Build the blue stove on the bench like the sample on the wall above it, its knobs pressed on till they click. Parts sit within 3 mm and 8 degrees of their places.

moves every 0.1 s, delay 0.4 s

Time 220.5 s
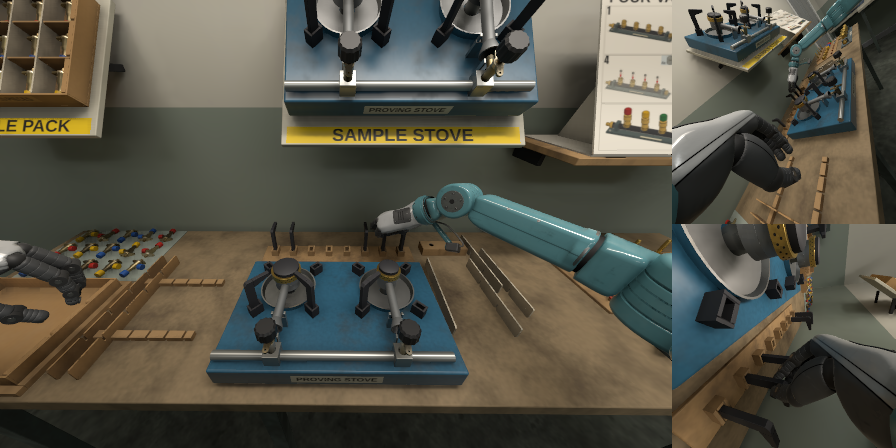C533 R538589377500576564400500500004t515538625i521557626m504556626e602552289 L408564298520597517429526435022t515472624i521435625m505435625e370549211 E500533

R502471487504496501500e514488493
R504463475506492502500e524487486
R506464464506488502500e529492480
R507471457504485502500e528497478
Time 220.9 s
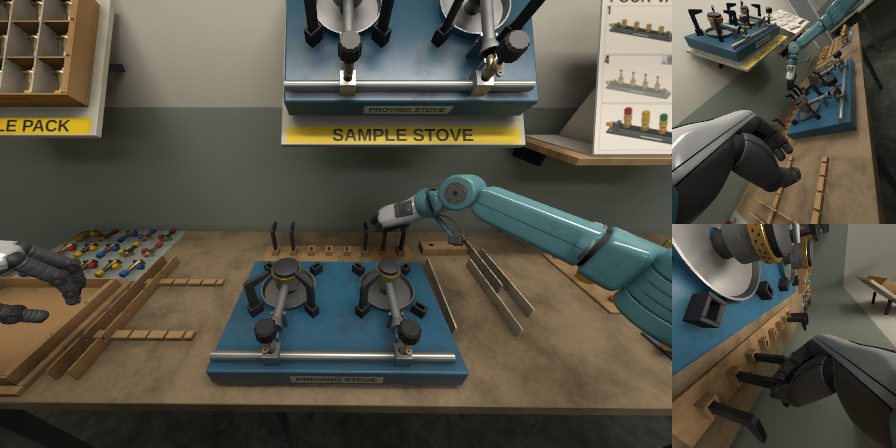C533 R538583377499576565400500499004t515538625i521557626m505556626e602551289 L408564298520597517429526435022t515472624i521435625m505435625e370549211 E500533

R508482452501482501500e526500477
R508490449498480499500
R508497448496479498500
R507501448495478497500 L500500500
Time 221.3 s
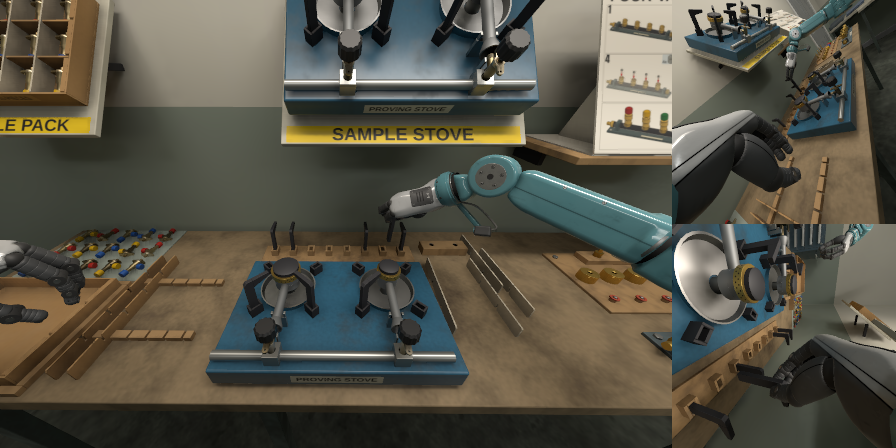C533 R539569364488570570401498485004t515538625i521557626m505556626e611546284 L408564298520597517429526435022t515472624i521435625m505435625e370549211 E500533

R507503449495478496500
R507502451496478497500e511499486
R505505460498481498500
R504509471499486499500
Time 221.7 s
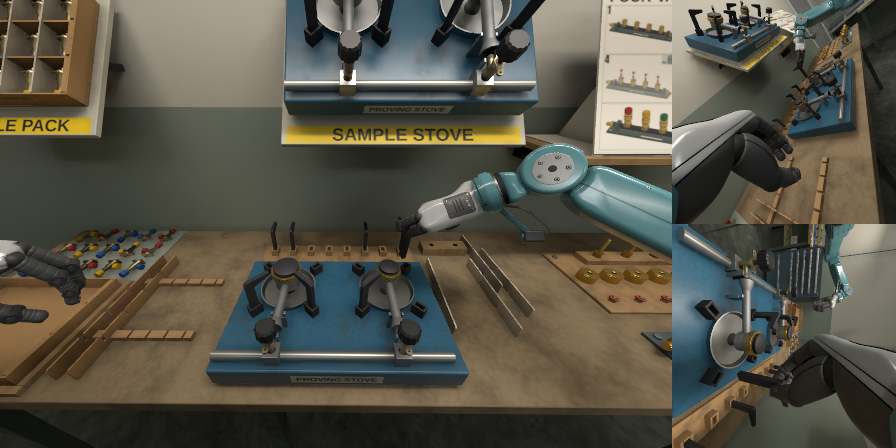C533 R542565342470572562409499458004t515538625i521557626m505556626e621547274 L408564298520597517429526435022t515472624i521435625m505435625e370549211 E500533

R502511483499491499500
R501509493
R500506498
hold
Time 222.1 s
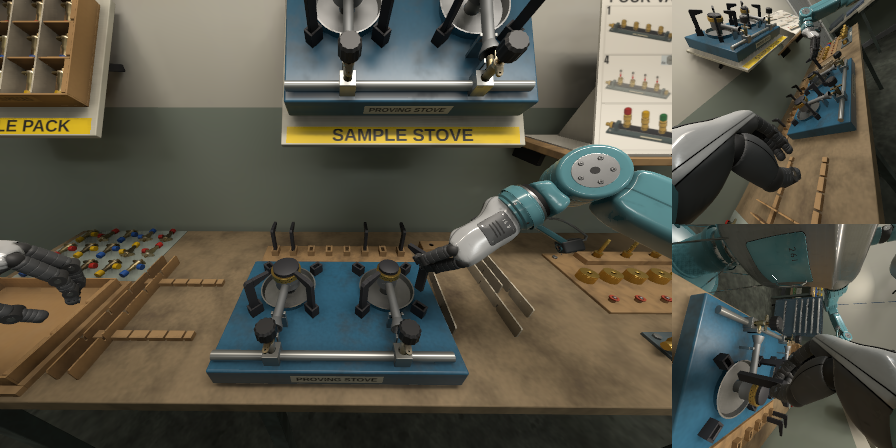C532 R545567323457576549425500433004t515538625i521557626m505556626e626547268 L408564298520597517429526435022t515472624i521435625m505435625e370549211 E500533

R500501500
hold
hold
hold
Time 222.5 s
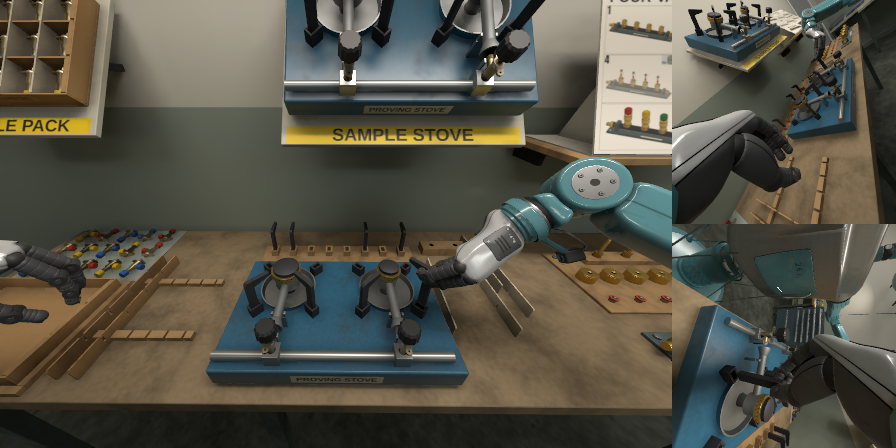C533 R545570320455576546429501430004t515538625i521557626m505556626e627549266 L408564298520597517429526435022t515472624i521435625m505435625e370549211 E500533

R500501500501497500500
R501503500501494500500
R501504500501494500500
R501504500502495500500
R501506499
R500507500
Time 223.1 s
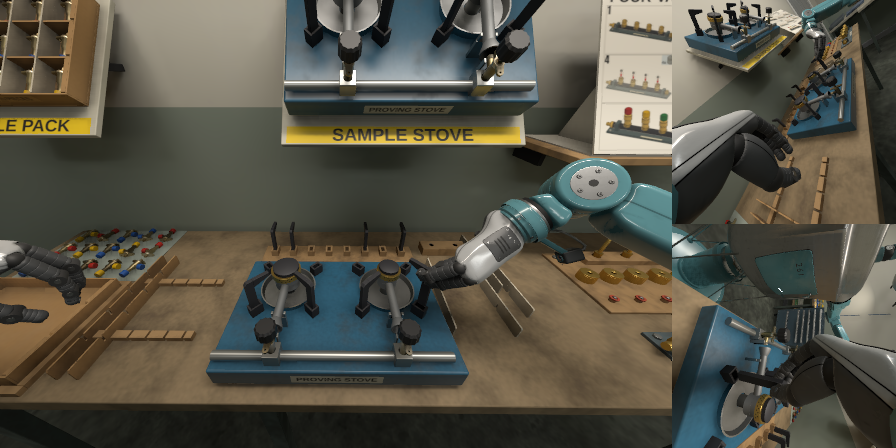C533 R545570320455576546429501429004t515538625i521557626m505556626e627549267 L408564298520597517429526435022t515472624i521435625m505435625e370549211 E500533

R500505500
hold
hold
hold
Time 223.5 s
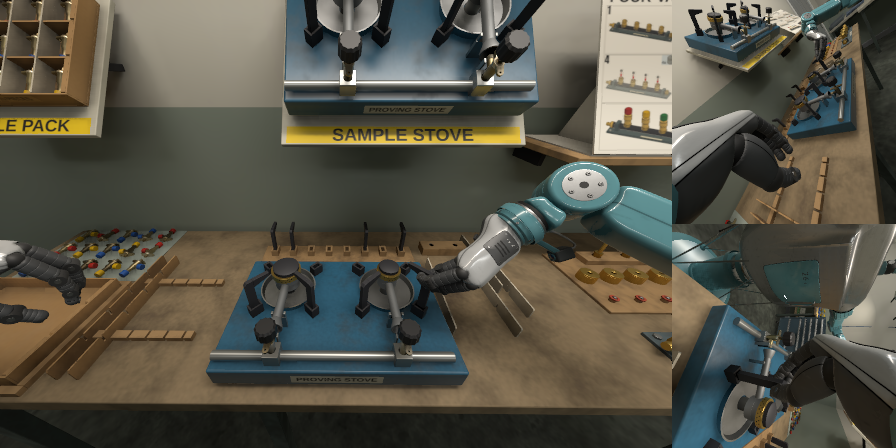C533 R545572319451575544436502423004t515538625i521557626m505556626e626550267 L408564298520597517429526435022t515472624i521435625m505435625e370549211 E500533

R500505500
R500509500
R500510500
R500508500
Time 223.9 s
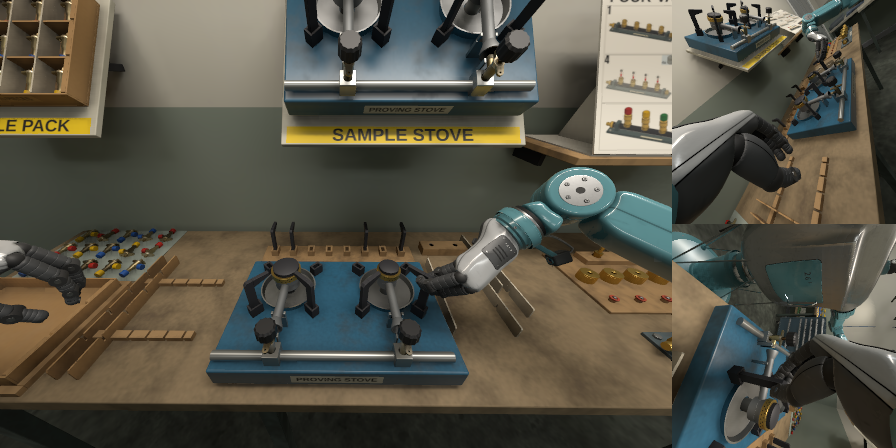C533 R545574319451575544436502423004t515538625i521557626m505556626e627551267 L408564298520597517429526435022t515472624i521435625m505435625e370549211 E500533

hold
hold
hold
R500499500t501505499i500497499m500498499
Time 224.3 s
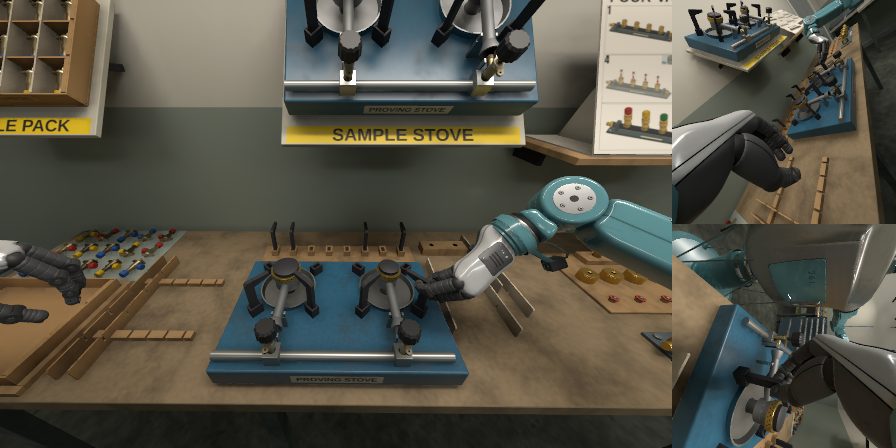C533 R545578319451575544436502423004t515538625i521557626m505556626e627552267 L408564298520597517429526435022t515472624i521435625m505435625e370549211 E500533

R500498500t499500500i500499500m500499500
R500494500t500499500i500501500m500501500
R500490500t500499500i500502500m500502500
R500486500t500498500i500503500m500503500
R500485500t500498500i500503500m500503500e500491502
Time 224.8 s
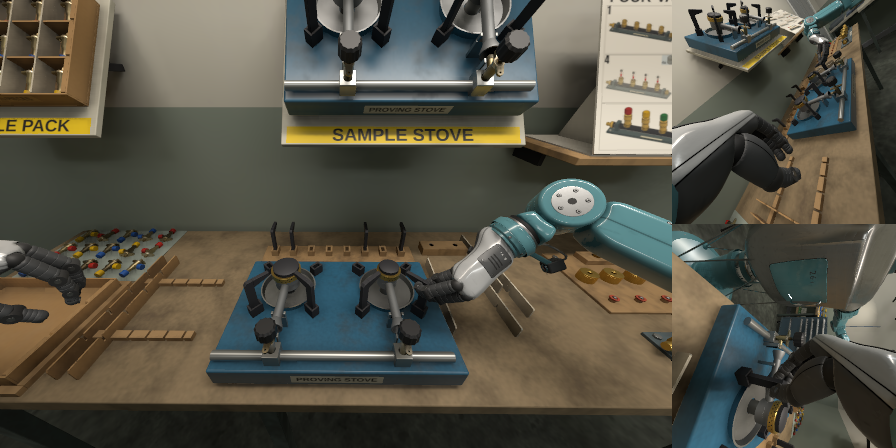C533 R545578319451575544436502424004t515537625i521557626m505556626e627553267 L408564298520597517429526435022t515472624i521435625m505435625e370549211 E500533

R499486501499503499500t500492500i500508500m500508500
R498488503498507498500t500491499i500508499m500509499
R496492506496513497500
R494495510494520495500
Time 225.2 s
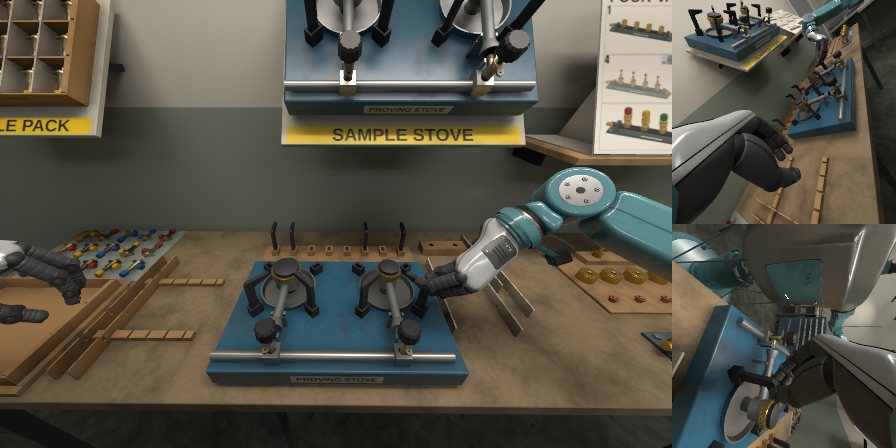C533 R545573319451575544436502423009t515535625i521560626m504558626e626551267 L408564298520597517429526435022t515472624i521435625m505435625e370549211 E500533

R493496512493524495500
R493497512493524495500
R494499512492524496500
R494500512491524497500
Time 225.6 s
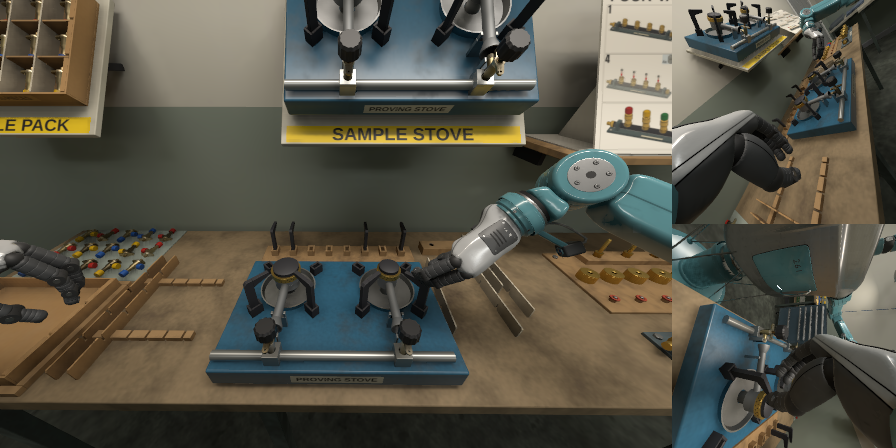C533 R545569321458578546428502431025t515527625i521567625m504567625e626547268 L408564298520597517429526435022t515472624i521435625m505435625e370549211 E500533

R494500513491524498500e492487509
R494500513491525498500
R494500513491525499500
R494501513491524500500
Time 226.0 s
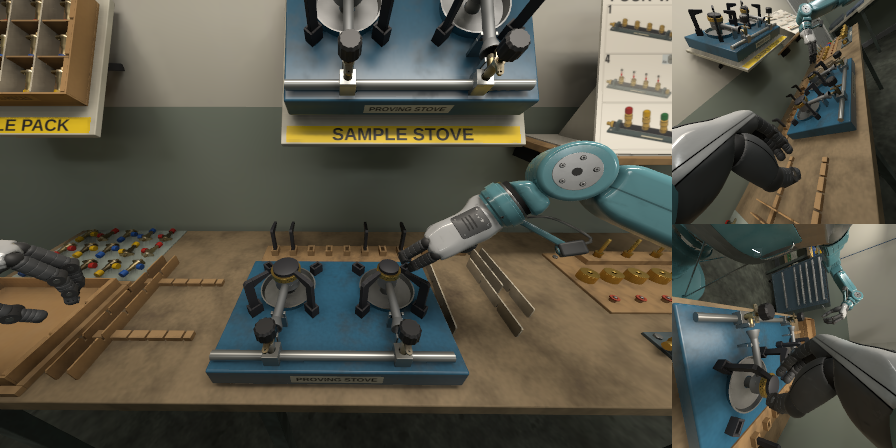C533 R542568327484587547406502465027t515526624i521568625m504568625e624544271 L408564298520597517429526435022t515472624i521435625m505435625e370549211 E500533

R495501514491524501500
R495501513491524501500
R495502513492524502500
R495502514492525503500
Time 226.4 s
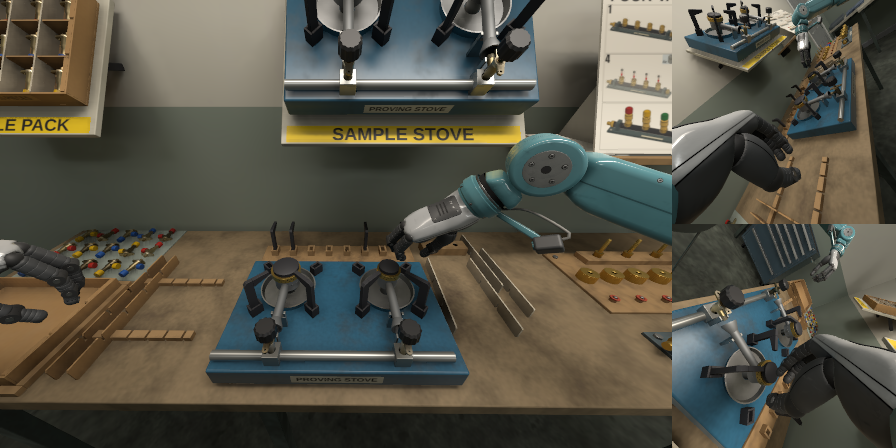C533 R540569332502593537400502500027t515526624i521568625m504568625e620539275 L408564298520597517429526435022t515472624i521435625m505435625e370549211 E500533

R496502514492525504500e489493508
R496502513492524505500e490493507
R496501513493524506500
R497502513493524506500
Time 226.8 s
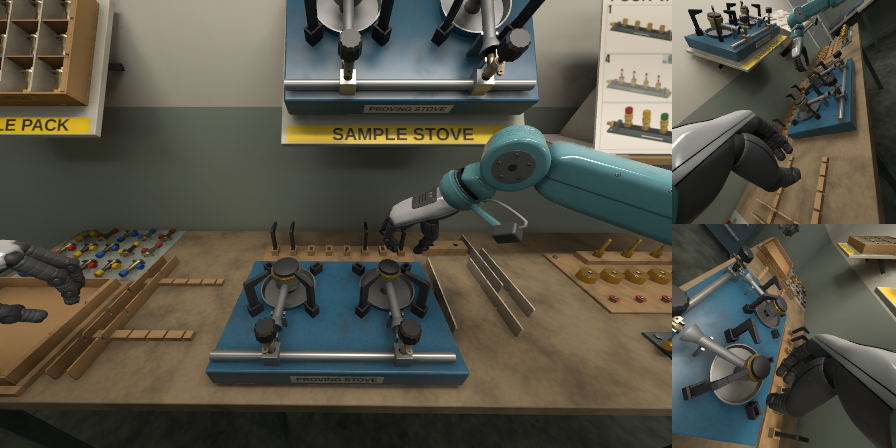C533 R539569337510597524405502531027t515526624i521568625m504568625e615536280 L408564298520597517429526435022t515472624i521435625m505435625e370549211 E500533

R496502513494524507500
R496502513495524507500
R497503513496524507500
R498503513496524508500
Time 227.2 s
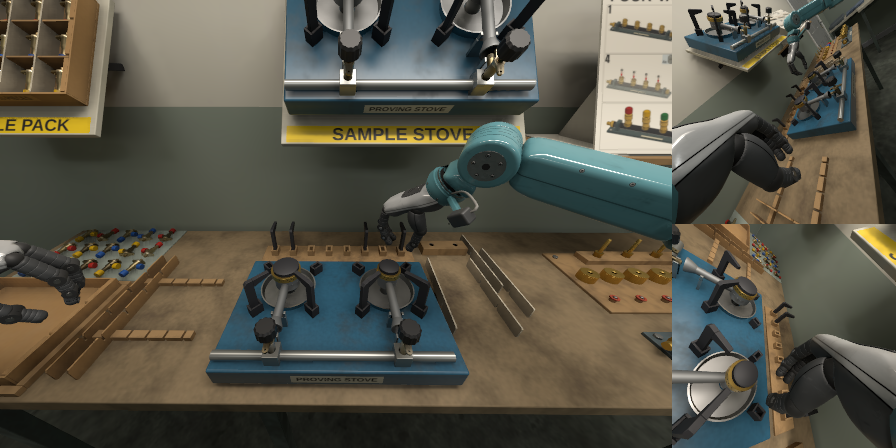C533 R537570343508599506426502567027t515526624i521568625m504568625e610533283 L408564298520597517429526435022t515472624i521435625m505435625e370549211 E500533

R498503512497525509500e495499503
R497503512497525509500e494497503
R497502512498524509500
R497503512499524509500
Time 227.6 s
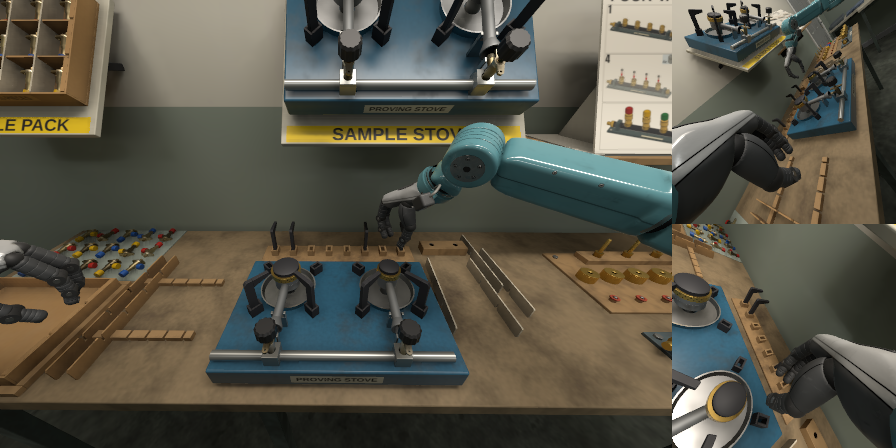C533 R535571348498600497454502589027t515526624i521568625m504568625e606533286 L408564298520597517429526435022t515472624i521435625m505435625e370549211 E500533

R498503511500524509500
R497503510501524509500
R497502510502524509500
R497503511503525508500
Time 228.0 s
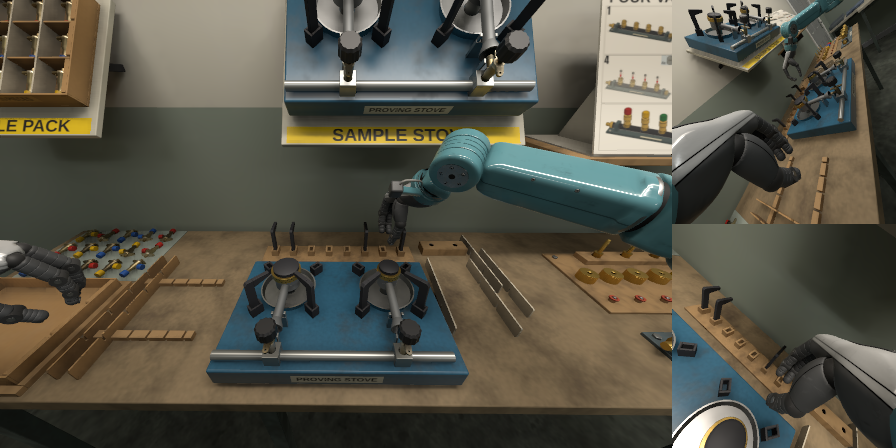C533 R533573354483599496489502599027t515526624i521568625m504568625e604533288 L408564298520597517429526435022t515472624i521435625m505435625e370549211 E500533

R496503511503525508500e487500507
R496503510504524508500
R496502510505524508500
R496503510505524508500
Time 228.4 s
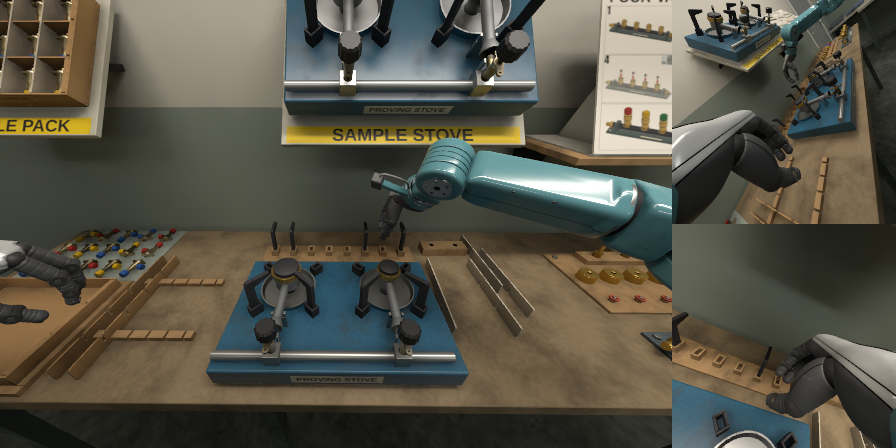C533 R532574359470595506525501597027t515526624i521568625m504568625e601535290 L408564298520597517429526435022t515472624i521435625m505435625e370549211 E500533

R496503510506524507500
R495504509507525506500
R494504509507525505500e473503509
R494504510508524505500e472502508
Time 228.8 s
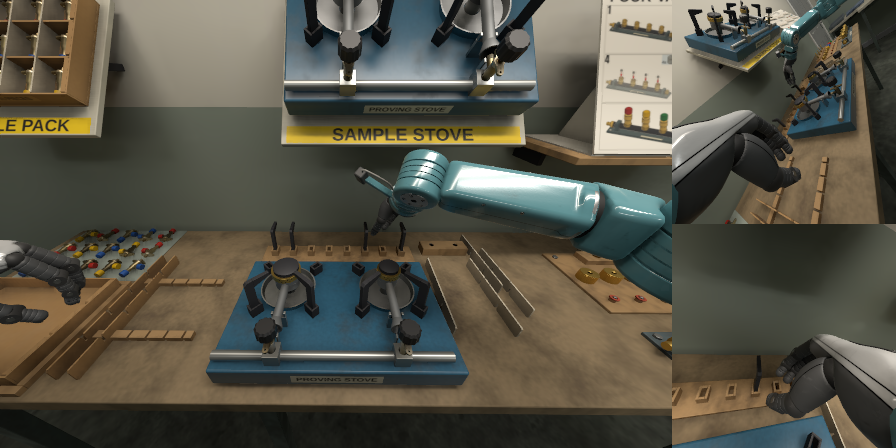C533 R530575364465590524558501581027t515526624i521568625m504568625e595536293 L408564298520597517429526435022t515472624i521435625m505435625e370549211 E500533

R495504510508524504500
R495505509508523503500
R496504506505514502500
hold
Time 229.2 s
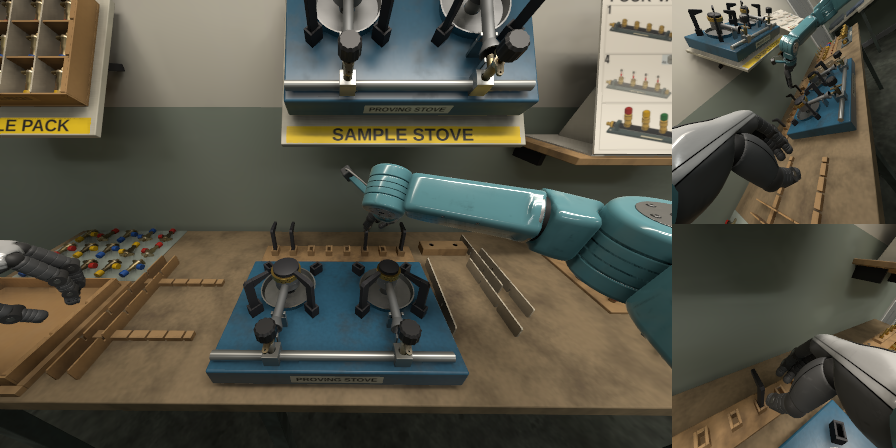C533 R528576369470584545584501555027t515526624i521568625m504568625e585538296 L408564298520597517429526435022t515472624i521435625m505435625e370549211 E500533

hold
hold
R497503505504510501500
R495507509507520501500
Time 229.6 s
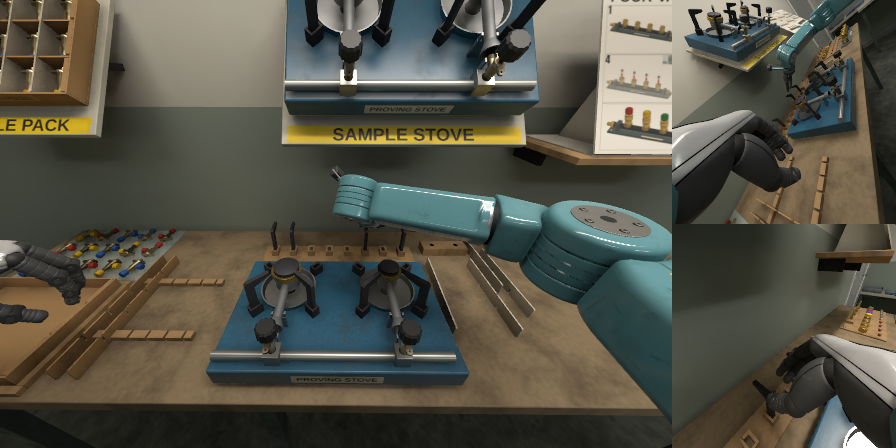C533 R526578373480578559595501531027t515526624i521568625m504568625e574541299 L408564298520597517429526435022t515472624i521435625m505435625e370549211 E500533

R494509508507519501500
R495508506506515500500
R498508504504510500500
R498507502503506500500
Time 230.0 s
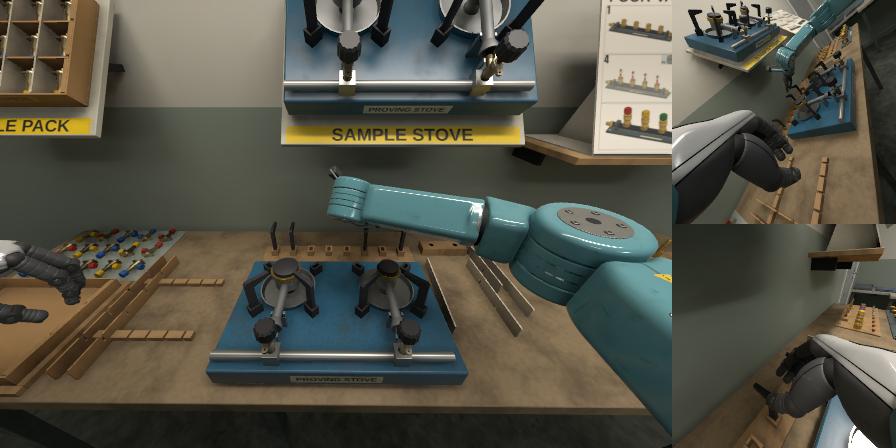C533 R526578374485575564598501522027t515526624i521568625m504568625e570542299 L408564298519597517429526435022t515472624i521435625m505435625e370549211 E500533

R499505501
R500503500
hold
R500501500
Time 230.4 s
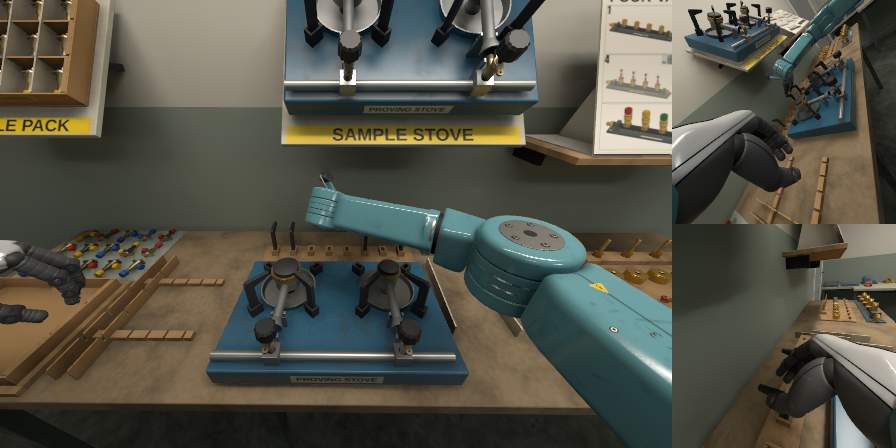C533 R525581377498571571600500503027t515526624i521568625m504568625e557546299 L408564298520597517429526435022t515472624i521435625m505435625e370549211 E500533

hold
hold
hold
R500502500t500505500i500497500m500495500
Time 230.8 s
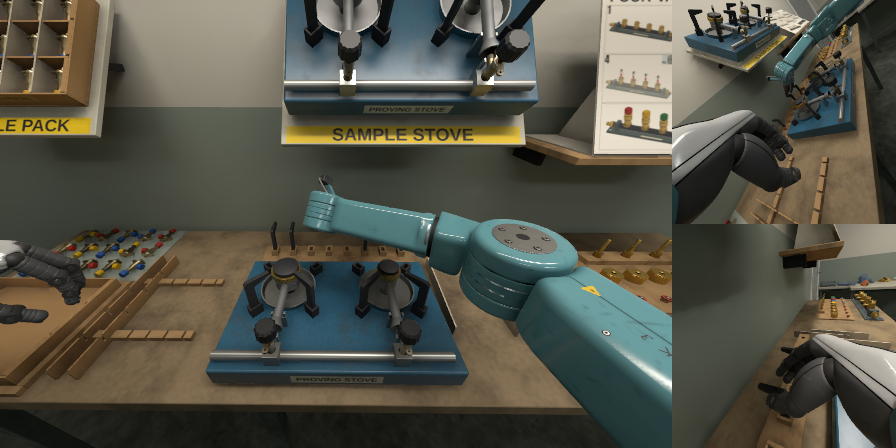C533 R524583377500570572600500501027t515526624i521568625m504568625e555547299 L408564298520597517429526435022t515472624i521435625m505435625e370549211 E500533

R500505501500501500500
R500509501t500505500i500497500m500495500
R500511500t500504500i500497500m500495500
R500512500t500504500i500497500m500495500
R500511500t500504500i500497500m500495500
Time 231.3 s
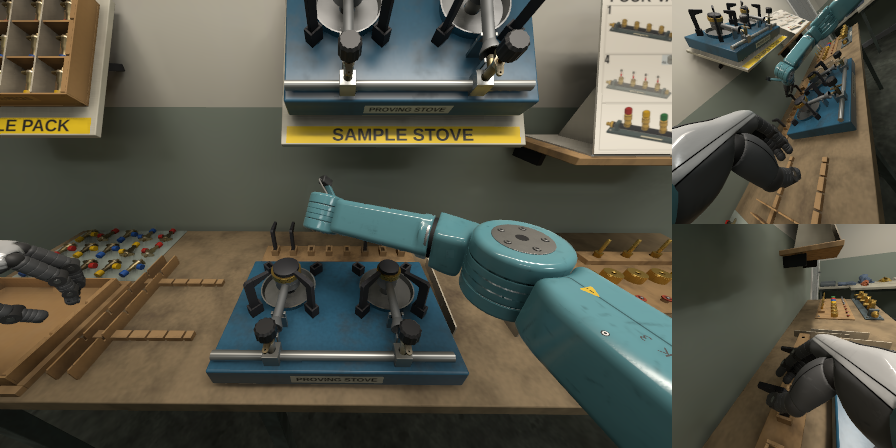C533 R524584377500570572600500501023t515528624i521567625m504565625e555547299 L408564298520597517429526435022t515472624i521435625m505435625e370549211 E500533

R500508500t500504500i500497500m500495500
R500505500t500504500i500497500m500495500
Rt500504500i500497500m500497500
Rt500499500i500497501m500500499
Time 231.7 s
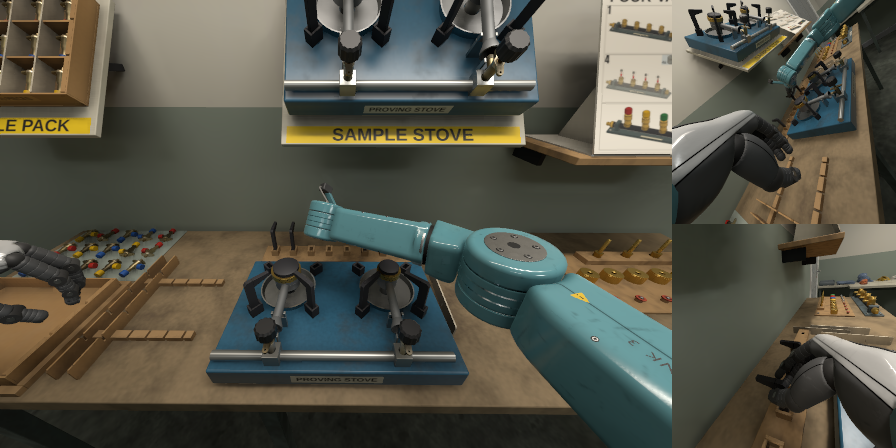C533 R524588377500570572600500500013t515533624i521563625m504559625e554550299 L408564298520597517429526435022t515472624i521435625m505435625e370549211 E500533

Ri500496500
Ri500495500
Ri500494500
hold
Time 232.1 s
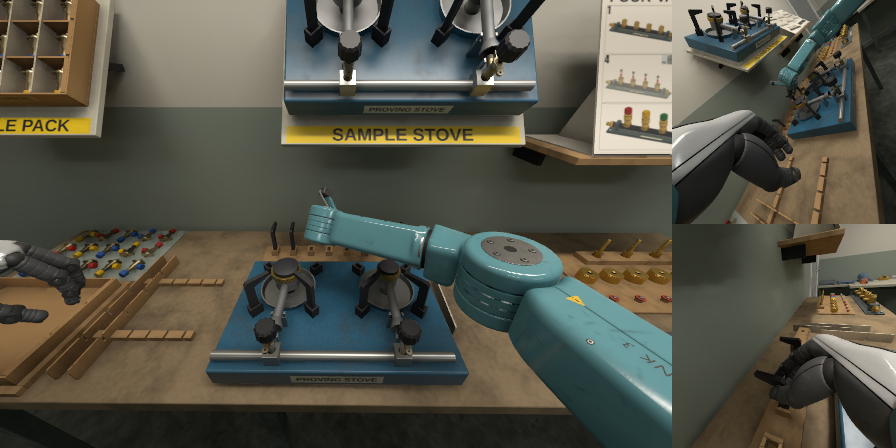C533 R525590377500570572600500500007t516536625i521560625m504556626e554551298 L408564298520597517429526435022t515472624i521435625m505435625e370549211 E500533

R500499500t500504499i499499499
R500494500t500509498i499498498m500499500
R501487500t501512496i499496497m500498499
R501482500t501510497
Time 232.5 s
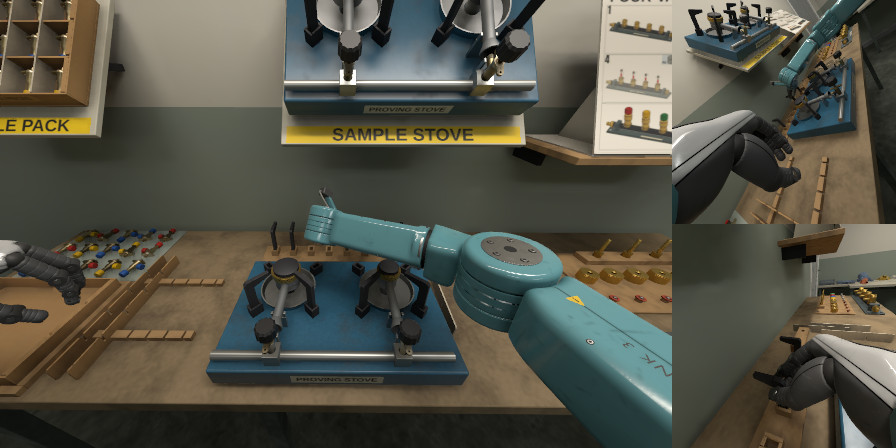C533 R524590377500570572600500500007t515534625i522555626m504556625e554551298 L408564298520597517429526435022t515472624i521435625m505435625e370549211 E500533

R499478499500497500500i500493498m500496499
R496475496500488500500t501507498
R495473493501479500500
R494477491501475500500t501508498
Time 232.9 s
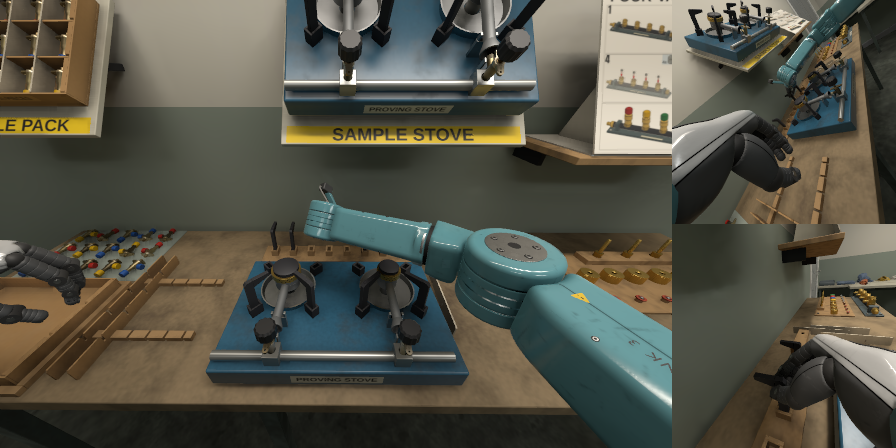C533 R525587377500570572600500500004t515537624i521555625m504557625e555550299 L408564298520597517429526435022t515472624i521435625m505435625e370549211 E500533

R493482490501474499500
R492487490500473499500
R491489490500473500500e535493494
R491489489501474500500e533494492
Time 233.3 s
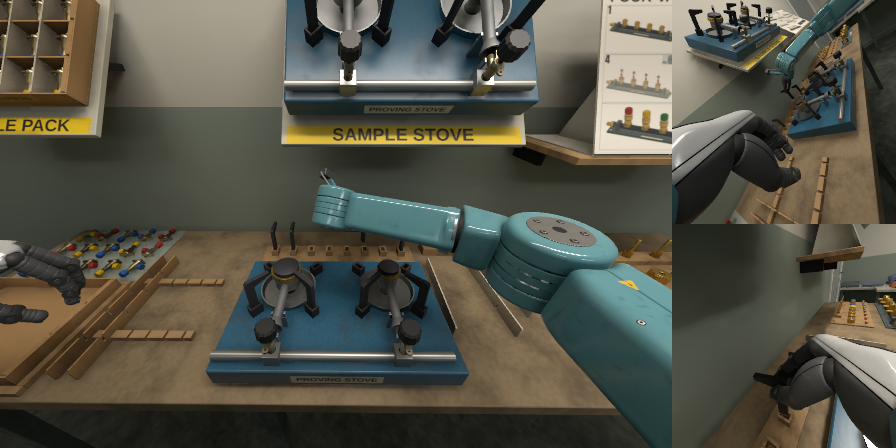C533 R522576375485569571598500522004t515536624i521554625m504556625e564545299 L408564298520597517429526435022t515472624i521435625m505435625e370549211 E500533

R491490489501474500500e532497491
R490492488501474501500e530499490
R490494488501474501500e527500490
R489494488502474500500e524500490
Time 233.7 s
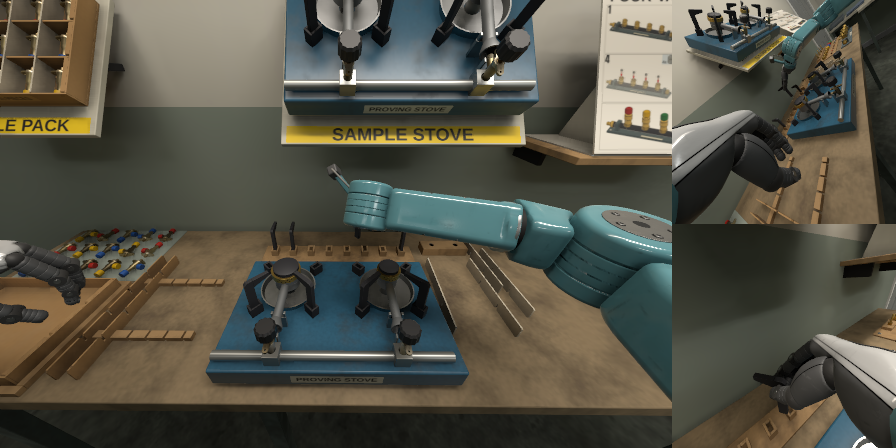C533 R518571371462569561584499554004t515536624i521554625m504556625e581542298 L408564298520597517429526435022t515472624i521435625m505435625e370549211 E500533

R488496487502474501500e520501491
R487497487501474501500e516500492
R488499488501474501500e513500493
R488499489501473501500e509498495
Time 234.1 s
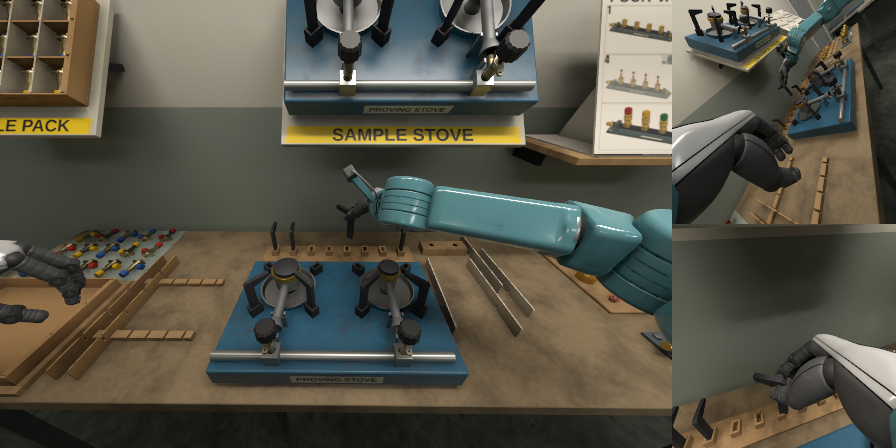C533 R512567364439568541553497585004t515536624i521554625m504556625e593541294 L408564298520597517429526435022t515472624i521435625m505435625e370549211 E500533

R488500490501473501500e504496498
R487500491501474502500
R487500493501474502500
R487501494501474501500t502509497i499495498m500497498
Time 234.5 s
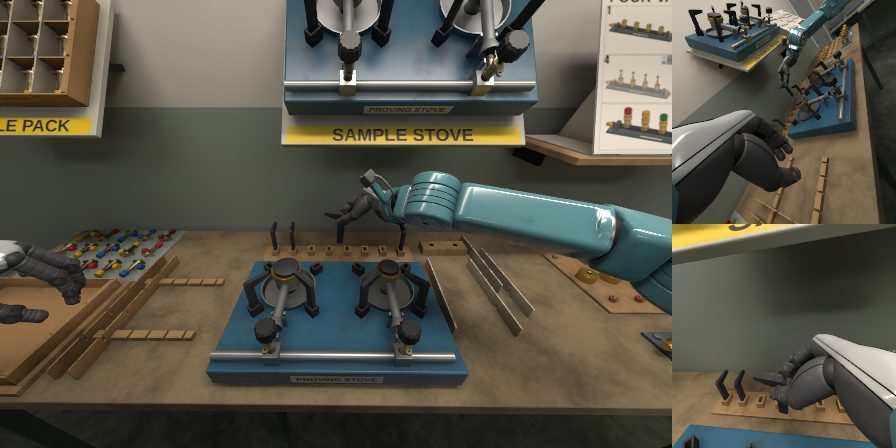C533 R506566358427567515516495599004t515536624i521554625m504556625e601541290 L408564298520597517429526435022t515472624i521435625m505435625e370549211 E500533

R487502493500474501500
R487504493500474501500
R487505493500474501500
R488506494500477500500
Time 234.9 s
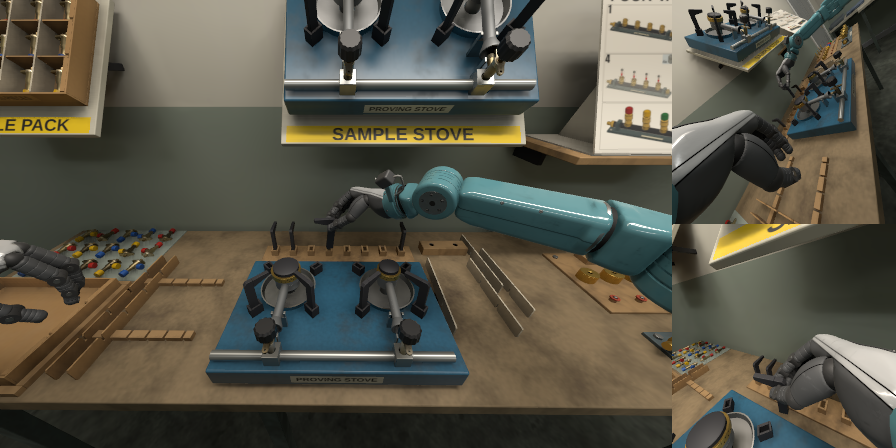C533 R501566353425565487478494597004t515536624i521554625m504556625e601540290 L408564298520597517429526435022t515472624i521435625m505435625e370549211 E500533

R491507495501483500500
R494508497501489499500
R497507498500493499500
R499505499
